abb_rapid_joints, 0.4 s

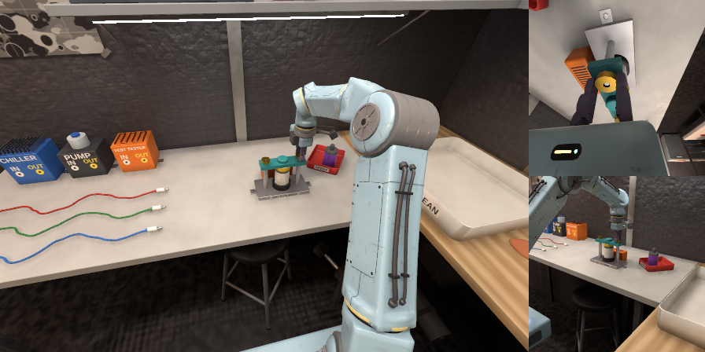R joints 26 34 28 80 -40 82 -112, 616 -91 985, 0 0 -100, -100 -2 0, 27. Torso joints 428. Base. Head -12 40. Camera 23 167 1426, 75 -16 -64, -21 -98 0
MoveAbsJ [26.1,34.3,27.5,79.9,-39.8,82.1,-111.9], vmax, fine, tool0;
g_MoveTo 26.7;
Set_torso [427.7];
Set_base [0.0,0.0,0.0];
Set_head [-12.3,39.6];

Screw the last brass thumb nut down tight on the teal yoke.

MoveAbsJ [18.5,33.2,16.8,79.4,-33.0,81.1,-66.7], vmax, fine, tool0;
g_MoveTo 0.0;
Set_head [-12.4,39.6];
